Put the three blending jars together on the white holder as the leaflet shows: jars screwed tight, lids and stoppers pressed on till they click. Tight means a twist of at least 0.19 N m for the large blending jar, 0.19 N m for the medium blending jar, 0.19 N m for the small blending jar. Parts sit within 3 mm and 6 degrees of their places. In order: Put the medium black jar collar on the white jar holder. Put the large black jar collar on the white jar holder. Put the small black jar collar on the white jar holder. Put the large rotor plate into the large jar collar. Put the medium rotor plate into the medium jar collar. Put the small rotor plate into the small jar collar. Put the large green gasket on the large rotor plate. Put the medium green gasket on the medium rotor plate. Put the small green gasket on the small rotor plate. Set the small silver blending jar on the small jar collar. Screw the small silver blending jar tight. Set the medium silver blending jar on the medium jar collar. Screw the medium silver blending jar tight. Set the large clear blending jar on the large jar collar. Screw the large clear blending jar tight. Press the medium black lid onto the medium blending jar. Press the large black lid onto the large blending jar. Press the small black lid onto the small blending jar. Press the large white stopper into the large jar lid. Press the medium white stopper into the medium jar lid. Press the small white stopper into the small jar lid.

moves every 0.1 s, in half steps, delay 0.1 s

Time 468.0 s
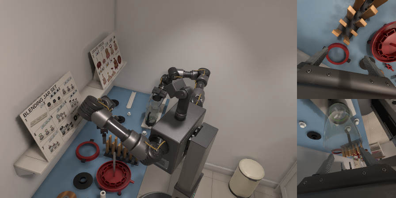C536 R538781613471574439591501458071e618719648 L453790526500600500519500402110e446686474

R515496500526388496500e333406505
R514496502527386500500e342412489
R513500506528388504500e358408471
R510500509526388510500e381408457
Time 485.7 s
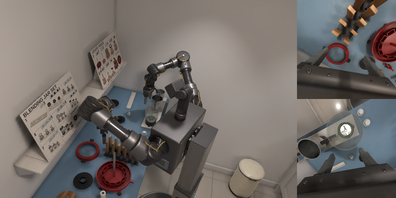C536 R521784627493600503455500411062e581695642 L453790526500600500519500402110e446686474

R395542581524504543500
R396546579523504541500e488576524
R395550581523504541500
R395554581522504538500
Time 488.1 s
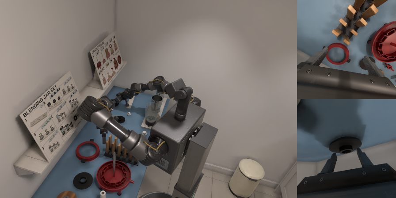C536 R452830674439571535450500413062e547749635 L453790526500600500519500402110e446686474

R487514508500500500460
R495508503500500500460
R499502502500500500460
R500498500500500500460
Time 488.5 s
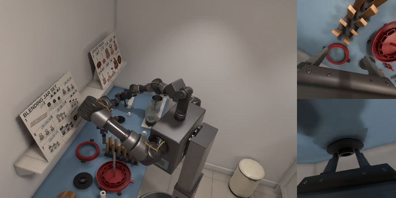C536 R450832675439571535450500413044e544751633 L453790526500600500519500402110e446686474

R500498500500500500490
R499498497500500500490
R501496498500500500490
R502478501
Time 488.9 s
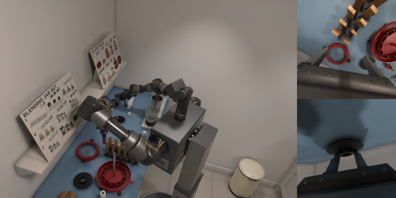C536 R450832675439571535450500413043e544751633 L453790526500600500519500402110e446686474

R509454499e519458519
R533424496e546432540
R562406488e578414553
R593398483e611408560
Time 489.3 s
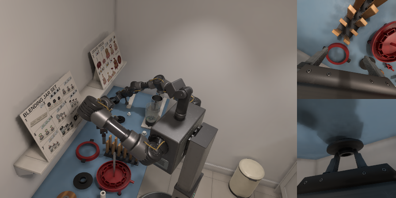C536 R455820675439571536450500414043e552740639 L453790526500600500519500402110e446686474

R612400478e626416554
R624408478e637426543
R627418475e639442531
R631426476500500500500e645454520
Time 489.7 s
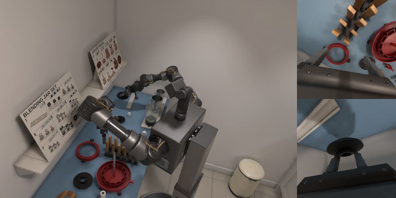C536 R478802671439571536450500413043e577726649 L453790526500600500519500402110e445686474

R636432473e646462510
R641438473e653476499
R641444473e652488489
R644452474
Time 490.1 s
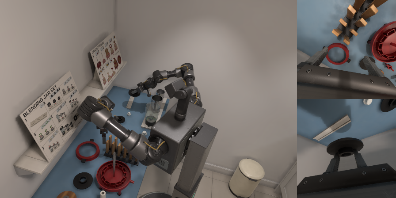C536 R504790666439570536450500414043e606720650 L453790526500600500519500402110e446686474

R645460472
R645472472
R642484473
R629502475
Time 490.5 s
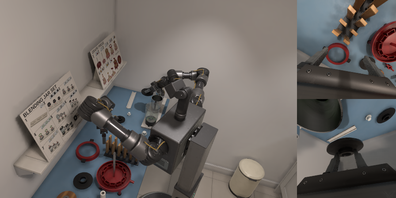C536 R531784662439570536450500413043e636728643 L453790526500600500519500402110e446686474

R607516479
R573530487
R542534494
R517526499
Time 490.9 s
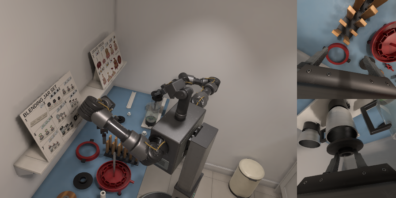C536 R547788659439571536450500413043e651738634 L453790526500600500519500402110e446686474

hold
hold
R501498498
hold
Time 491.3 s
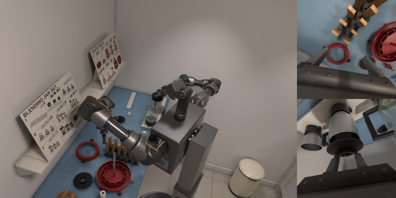C536 R548790659439571536450500413043e652739633 L453790526500600500519500402110e446686474

R499500497498500499500
R498506499497500497500
R498512499495500494500
R498516499
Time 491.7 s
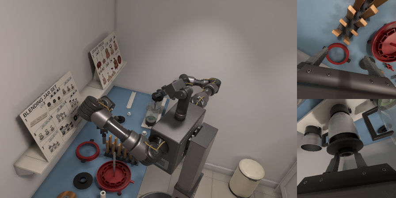C536 R548791659440572534450500414043e651738634 L453790526500600500519500402110e446686474

R499516497
R501514498
R503514499
R500510500
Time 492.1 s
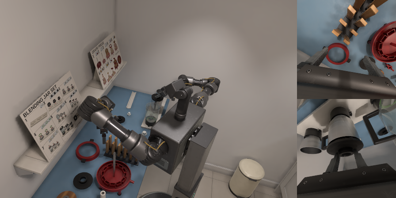C536 R548794659441573534450500414043e651738634 L453790526500600500519500402110e446686474

R500510500
R501510498
R501510498
R501514498
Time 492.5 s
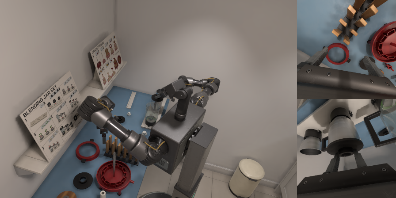C536 R547795659441573534450500414043e651738634 L453790526500600500519501402110e446686474

R501516498
R501518498
R501518498
hold
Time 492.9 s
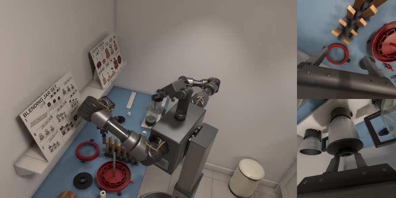C536 R547795659440572535450500414043e651738634 L453790526500600501519501402110e446686474

hold
R503508499
R503500499499500497513
R503498499
hold
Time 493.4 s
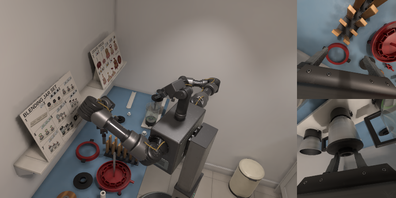C536 R547795659440572535450500414045e651738634 L453790526500600500519500402110e446686474

hold
R499494497 L501496498500500500460
R498482499 L498482493499496497460
R497462501 L496466486499492496460
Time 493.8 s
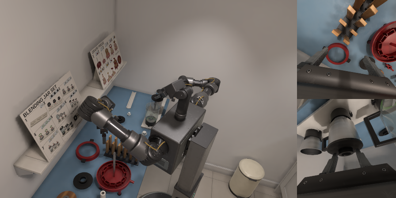C536 R548794659441573535450500414056e651737634 L453789526500600500519500402096e446686473

R492432504 L489462463502480488472
R481406507 L484472436506468481500e463520396
R459394519 L475496413508456475500e449546361
R434392530 L467518398511448472500e451566340
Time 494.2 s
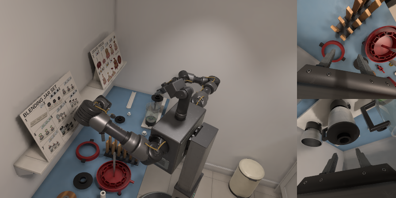C536 R545779661440573534450500413056e646733637 L451783516510599504538500407068e441688456

R421400538 L464536394513446471500e464586327
R420408542 L465542397517444474500e481596320
R432418537 L468546400518444474500
R445428529 L468546402522446477500e521606324
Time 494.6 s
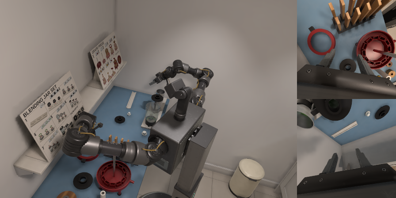C536 R530761668441573534450500413056e631721644 L444791496523595521568500427068e437704423

R462446520 L466552401523446480500
R475462513 L463554403524446482500
R487480508 L460558406526446485500
L459560410528446486500
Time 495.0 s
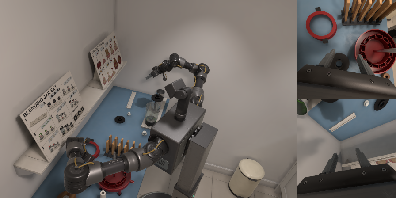C536 R524753670441573534450500413056e624715645 L438801478523586545589500455068e448723392

L459566416528446490500
L461570425530446492500
L464572447526452496500
L468572469521462498500
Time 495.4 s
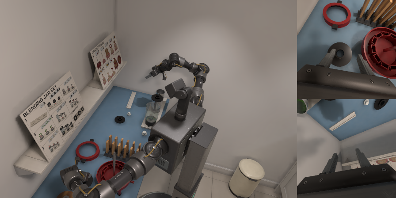C536 R524753671441573534450500413056e624715645 L431814463508575566599499488068e464735375

L478560497513476500500
L488548513506486500500
L497526518
L501510509502498501500
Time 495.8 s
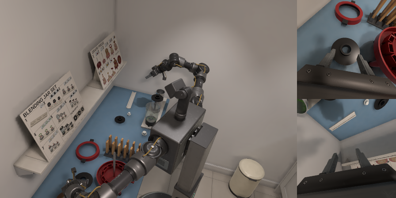C536 R524753671441573534450500414056e624715645 L428823464501571570600499499068e462736376

hold
hold
hold
L501508509
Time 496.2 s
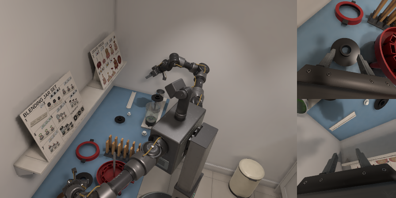C536 R524753671441573535450500414056e624715645 L428823464500570571600500500068e463737376

L503516516499500502500
L503524524
L502526528e477510526
L500528527e478516524
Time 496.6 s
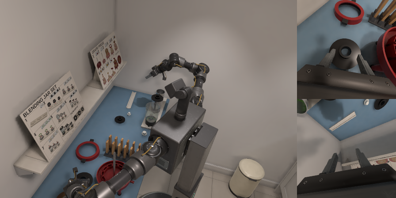C536 R524753671441573535450500414056e624715645 L428827468500571571600500500068e459737380

L501526525e481516521
L500520521e483516520
L501514517500500500460e490508512
L501508509500500500460e496506505
